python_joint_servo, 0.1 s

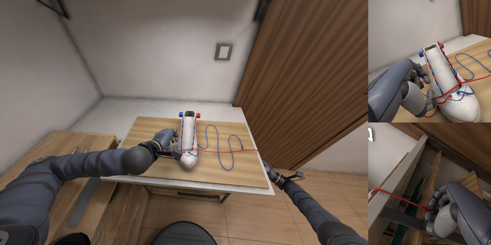R joints 19 38 -32 33 -17 80 148, 490 -328 746, 2 99 15, 99 -1 -10, 5, tips 17 33 107, 18 61 108, 6 43 74, -10 40 66, -21 39 60. L joints 48 44 -69 143 10 -84 89, 436 62 952, 29 -34 -89, -95 -1 -30, 5, tips 17 -33 106, 18 -62 108, 7 -43 74, -10 -40 66, -21 -39 60. Torso joints 670. Base. Camera 132 7 1385, 71 6 -70, 8 -100 0
right.servo_j([0.331, 0.655, -0.567, 0.575, -0.289, 1.389, 2.580])
right.gripper.move(0.005)
right.move_thumb(0.017, 0.033, 0.107)
right.move_index(0.018, 0.061, 0.108)
right.move_middle(0.006, 0.043, 0.074)
right.move_ring(-0.010, 0.040, 0.066)
right.move_little(-0.021, 0.039, 0.060)
left.servo_j([0.843, 0.771, -1.203, 2.498, 0.181, -1.461, 1.554])
left.gripper.move(0.005)
left.move_thumb(0.017, -0.033, 0.106)
left.move_index(0.018, -0.062, 0.108)
left.move_middle(0.007, -0.043, 0.074)
left.move_ring(-0.010, -0.040, 0.066)
left.move_little(-0.021, -0.039, 0.060)
torso.move(0.670)
base.move(0.000, 0.000, 0.000)

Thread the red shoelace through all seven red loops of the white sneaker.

right.servo_j([0.341, 0.645, -0.573, 0.562, -0.292, 1.399, 2.583])
right.move_thumb(0.018, 0.033, 0.107)
right.move_index(0.018, 0.061, 0.107)
right.move_middle(0.007, 0.044, 0.074)
left.servo_j([0.843, 0.771, -1.203, 2.497, 0.181, -1.459, 1.554])
left.move_middle(0.007, -0.044, 0.074)
left.move_ring(-0.010, -0.040, 0.065)
